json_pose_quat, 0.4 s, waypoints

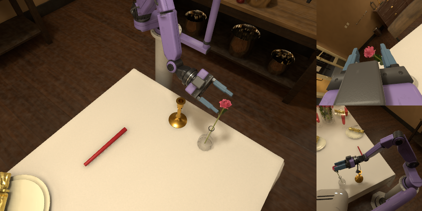R 331 483 330, 10 99 -10, 82 -14 -56, 61. Camera 799 574 900, -46 -36 -81, -62 78 1
{"arm": {"position": [0.331, 0.483, 0.330], "rotation": [0.577, -0.672, -0.312, -0.344], "gripper": 0.061}}

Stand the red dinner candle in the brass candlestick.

{"arm": {"position": [0.346, 0.398, 0.331], "rotation": [0.526, -0.731, -0.279, -0.333]}}
